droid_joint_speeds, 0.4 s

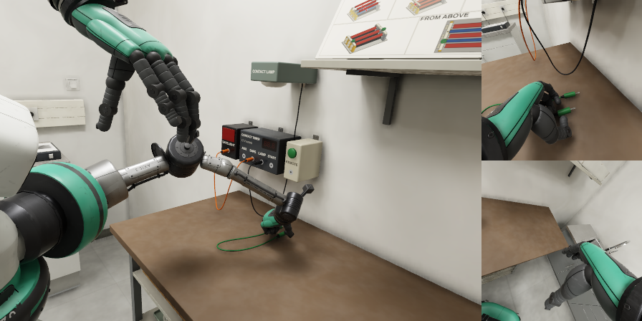R joints 161 11 -81 77 -71 107 -110, 362 50 463, 0 0 -100, 100 0 0, 96, tips 15 -12 123, 21 106 124, 4 106 125, -13 107 122, -28 104 102. L joints -48 129 21 64 86 -80 160, 513 660 17, 26 39 -88, 82 -57 -1, 15, tips 17 -26 106, 17 -68 107, 6 -44 74, -10 -40 66, -22 -39 59. Torso joints 181. Base. Camera 554 -296 531, -19 94 -27, 98 21 5

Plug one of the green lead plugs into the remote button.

[0.00, 0.00, 0.00, 0.00, 0.00, 0.00, 0.00, 0.00, 0.000, 0.000, 0.000, 0.000, 0.000, 0.000, 0.000, 0.000, 0.000, 0.000, 0.000, 0.000, 0.000, 0.000, 0.000, 0.00, -0.01, -0.01, 0.01, -0.02, 0.03, 0.00, 0.88, 0.000, -0.006, -0.001, 0.000, 0.006, -0.001, 0.000, 0.000, 0.000, 0.000, 0.000, 0.000, 0.000, 0.000, 0.000, 0.000, 0.000, 0.000, 0.000]
